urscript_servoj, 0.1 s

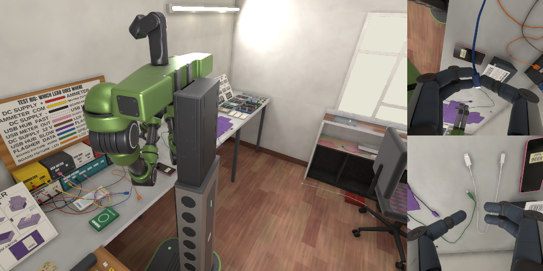R joints 53 -5 128 -31 -95 -139, 255 -540 963, 0 0 -100, 25 97 0, 28, tips 0 -23 129, 12 22 130, -12 22 130. L joints -73 25 105 -37 -107 -120, 288 -266 1044, -2 -13 -99, 100 4 -3, 7, tips 0 15 128, 12 -10 130, -12 -8 131. Torso joints 663. Base. Camera -372 690 1757, 28 -82 -50, -94 -33 2
servoj([0.9165, -0.0798, 2.2399, -0.5324, -1.6627, -2.4216]) # right
rq_move(199) # right
set_thumb([0.000, -0.023, 0.129]) # right
set_index([0.012, 0.022, 0.130]) # right
set_middle([-0.012, 0.022, 0.130]) # right
servoj([-1.2709, 0.4299, 1.8281, -0.6432, -1.8670, -2.1023]) # left
rq_move(241) # left
set_thumb([0.000, 0.015, 0.128]) # left
set_index([0.012, -0.010, 0.130]) # left
set_middle([-0.012, -0.008, 0.131]) # left
set_torso([0.663])
set_base([0.000, 0.000, 0.0000])

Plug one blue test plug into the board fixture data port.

servoj([0.9161, -0.0804, 2.2410, -0.5325, -1.6633, -2.4215]) # right
rq_move(198) # right
set_index([0.012, 0.023, 0.130]) # right
servoj([-1.2755, 0.5156, 1.8077, -0.6771, -1.9377, -2.0884]) # left
rq_move(255) # left
set_thumb([0.000, 0.010, 0.126]) # left
set_index([0.012, -0.007, 0.129]) # left
set_middle([-0.012, -0.003, 0.129]) # left
set_base([0.000, 0.000, -0.0002])
